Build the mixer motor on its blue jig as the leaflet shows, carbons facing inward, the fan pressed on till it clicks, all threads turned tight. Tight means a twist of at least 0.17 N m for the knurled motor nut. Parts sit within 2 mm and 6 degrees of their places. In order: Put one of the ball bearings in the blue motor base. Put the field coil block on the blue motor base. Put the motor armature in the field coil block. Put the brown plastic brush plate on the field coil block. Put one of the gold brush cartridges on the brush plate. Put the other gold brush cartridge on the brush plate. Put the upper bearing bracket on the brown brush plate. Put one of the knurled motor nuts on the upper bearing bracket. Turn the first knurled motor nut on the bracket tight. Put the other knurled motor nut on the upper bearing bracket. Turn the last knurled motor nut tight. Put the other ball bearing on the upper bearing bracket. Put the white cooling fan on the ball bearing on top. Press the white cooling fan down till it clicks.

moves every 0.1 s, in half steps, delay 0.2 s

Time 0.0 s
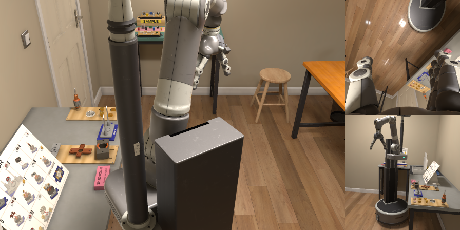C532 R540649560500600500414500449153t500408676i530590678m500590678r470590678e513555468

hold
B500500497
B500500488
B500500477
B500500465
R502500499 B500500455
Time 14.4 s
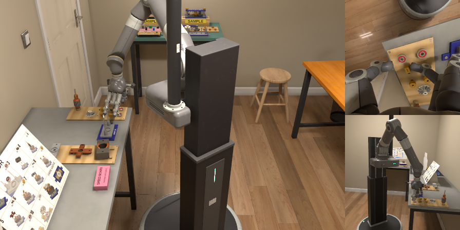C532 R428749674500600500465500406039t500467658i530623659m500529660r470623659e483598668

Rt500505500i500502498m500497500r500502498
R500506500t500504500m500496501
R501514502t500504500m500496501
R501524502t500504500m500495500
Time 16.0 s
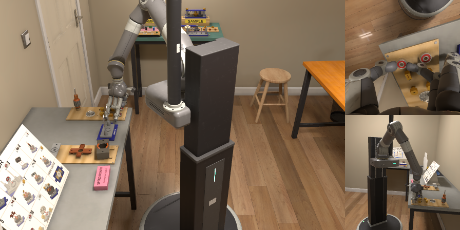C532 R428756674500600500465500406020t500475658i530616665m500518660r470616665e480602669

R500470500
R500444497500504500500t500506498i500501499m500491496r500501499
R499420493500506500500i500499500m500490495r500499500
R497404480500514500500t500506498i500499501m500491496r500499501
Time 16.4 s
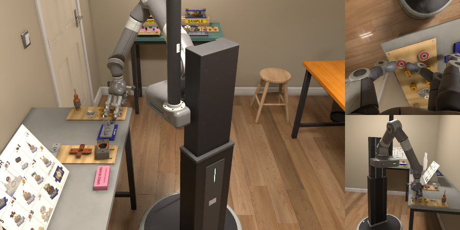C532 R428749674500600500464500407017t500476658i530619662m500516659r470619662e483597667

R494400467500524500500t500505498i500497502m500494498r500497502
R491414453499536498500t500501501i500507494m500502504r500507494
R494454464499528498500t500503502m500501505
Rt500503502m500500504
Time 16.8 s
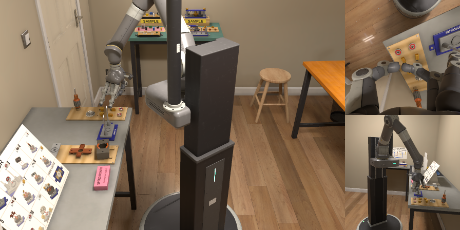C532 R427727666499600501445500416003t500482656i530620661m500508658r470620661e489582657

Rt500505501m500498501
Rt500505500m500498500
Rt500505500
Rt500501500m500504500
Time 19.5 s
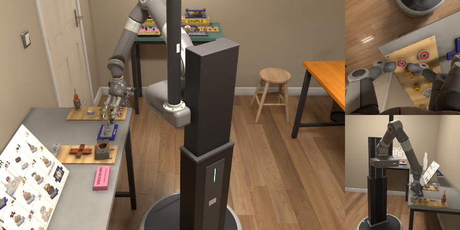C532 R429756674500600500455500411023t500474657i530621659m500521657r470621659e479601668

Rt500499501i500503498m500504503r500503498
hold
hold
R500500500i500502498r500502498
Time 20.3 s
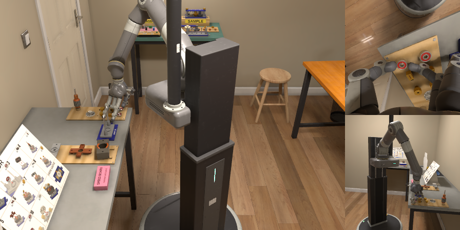C532 R429757674500600500455500411027t500474658i530623659m500524660r470623659e478602668

R500510500
R502512499
R500498500
R500498500
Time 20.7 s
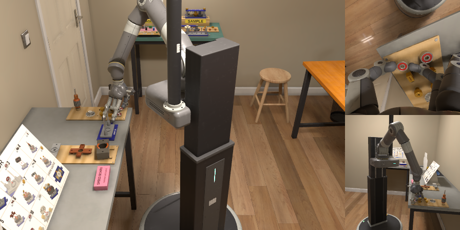C532 R429758674500600500455500411028t500474657i530623659m500524659r470623659e477603668

hold
hold
hold
hold
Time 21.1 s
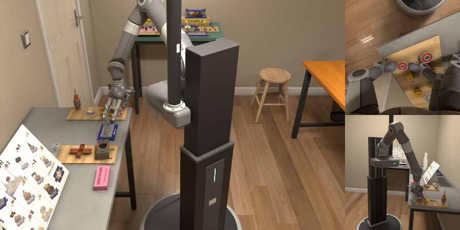C532 R428758674500600500455500411028t500473658i530623659m500524660r470623659e477603668

R502492499t500505500i500502498m500495500r500502498
R502486499
R500488500t500505500m500495500
Rt500501499i500501498m500496498r500502498
Ri500500499r500500499
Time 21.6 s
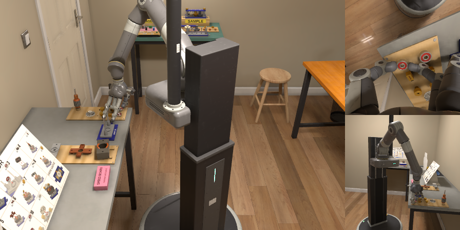C532 R429756674500600500455500411021t500477658i530622659m500521660r470622659e478601668

Rt500502498i500499500m500496498r500499500
Rt500503499m500496499
Rt500504499i500502498r500502499
Rt500505498m500495498r500503498
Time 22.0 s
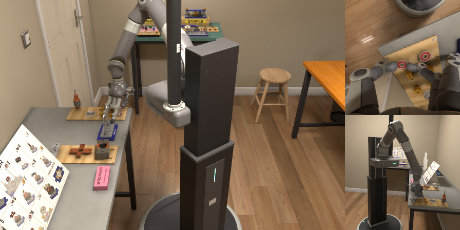C532 R429756674500600500455500411020t500477657i530617664m500520659r470618663e479601668

Ri500503497m500493498r500502498
Rt500506498i500503497m500492497
R500498500t500506497r500499500
R500488500t500507497i500504497m500491496r500501499
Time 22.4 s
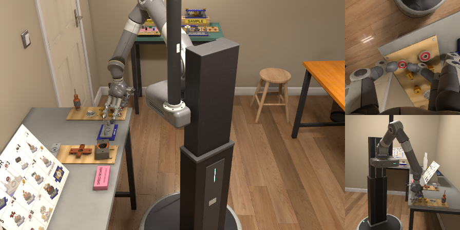C532 R429756674500600500455500411020t500477658i530614666m500520660r470616664e479601668

R500474500t500507496m500489495
R499448496500504500500
R498424488500508500500t500508496i500502498m500488494r500503497
R496412472500518500500
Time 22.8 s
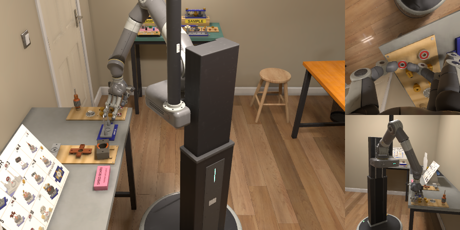C532 R429751674500600500455500411019t500477658i530615665m500520660r470613667e481597666

R494410457499528498500t500509495i500500499m500486493r500503498
R487422439499538498500
R483438427499546498500t500510495i500503498m500485493r500504497
R483450417499548498500t500511494m500484492r500501499
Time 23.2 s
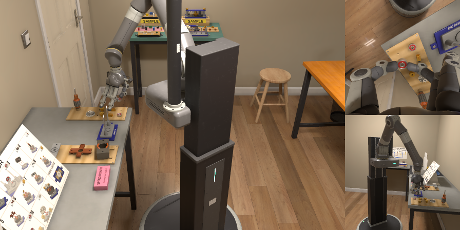C532 R427730665500600500437500423019t500477658i530611668m500520660r470613666e486582655

R482452412500544500500
R481452408500534500500t500512494i500501499m500482491
R481452405499524498500
R482458410499514498500t500513493m500481490r500502498
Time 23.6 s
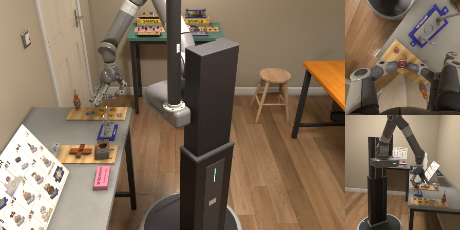C532 R423720648499600501416500445019t500478658i530614666m500520660r470612668e484572640

R484470416i500497502m500480489
R485502430t500514492i500496503m500479488r500502498
R488538446
R491576463i500497502m500478488r500504497
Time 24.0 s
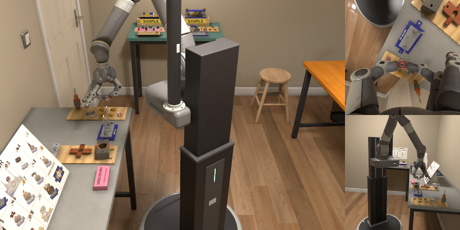C532 R419713628500600501412500453019t500478658i530612667m500520660r470608670e481568630

R495600478498500501500
R498606488t500515491m500477486r500504497
R500602497t500516491i500498501m500476486
R500584500
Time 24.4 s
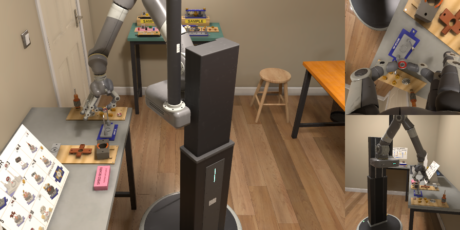C532 R418731621501600500412501453019t500478658i530609670m500520660r470607671e465579632

R501564502t500517490i500497502m500475485r500504498
R501540502i500496502m500474484
R501524502
Rt500518489i500497502m500473483r500499500
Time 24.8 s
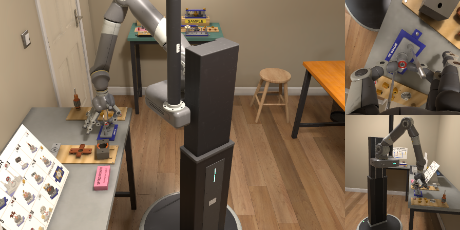C532 R418748620501600500412500453019t500478659i530606671m500520660r470608671e454588631

R500502500i500496502r500496502
Ri500496502r500494503
Ri500498501r500493504
Ri500497501r500493504
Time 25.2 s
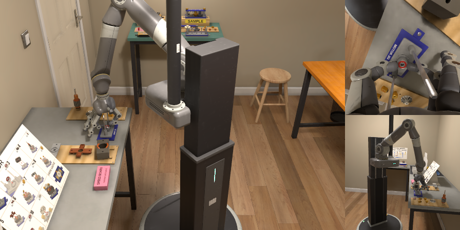C532 R418750621500600500412500453019t500478659i530601674m500520660r470606671e453589631

hold
hold
R500502500499500498500i500497501r500498501
R500504500498500497500
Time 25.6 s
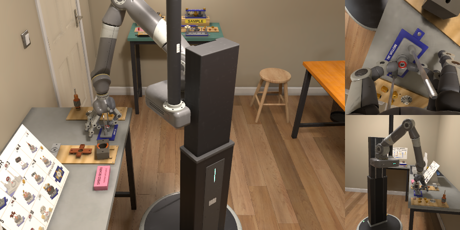C532 R418750621500600500412500453019t500478659i530597675m500520660r470599675e453589631

R500506500498500497500e504512528
R502506499e502510519
R500506500e498506504
R500508500e494506499
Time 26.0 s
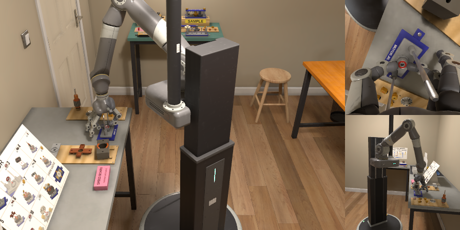C532 R418751621502600499412501453019t500478659i530595676m500520660r470598675e453591635

R500508500e494506499
R500500500
hold
hold
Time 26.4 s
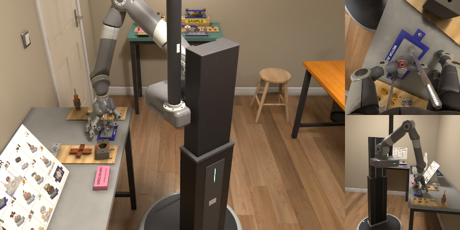C532 R418752620502600499412501453019t500478659i530595676m500520660r470598675e453592634

hold
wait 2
R501506502499504498500
R501512502499508498500
R501514502500514500500
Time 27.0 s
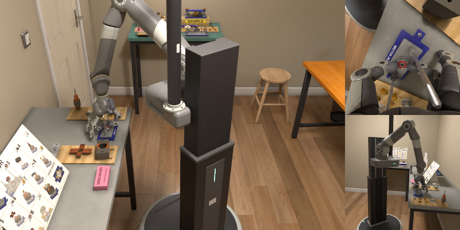C532 R418752620502600499412501453019t500478659i530595676m500520660r470598675e453592635

R501518502500518500500
R501518502500520500500
R501518502500522500500
R501518502500524500500
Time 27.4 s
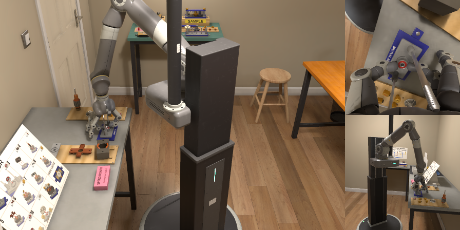C532 R418753620501600498407501464020t500478658i530595676m500520659r470598675e452592634

R501518502499524498500
R501518502499516498500
hold
R501518502
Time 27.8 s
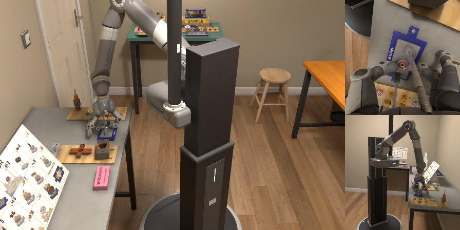C532 R418753620501600498403501477020t500478658i530595676m500521659r470598675e451592632

hold
R501516502t500514493m500478489r500499500
R501510502t500505498m500492497
R501504502t500499500m500500501r500501500
R501502502t500498500m500502500r500501500
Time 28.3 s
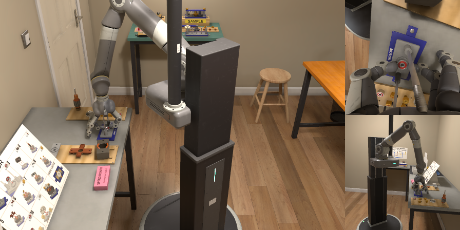C532 R417753620502600498402501478020t500477658i530595676m500520659r470597676e452592632

Rt500496500m500504500
Rt500495500m500505500
Rt500493500i500514492m500507501r500513492
Ri500520489r500519488
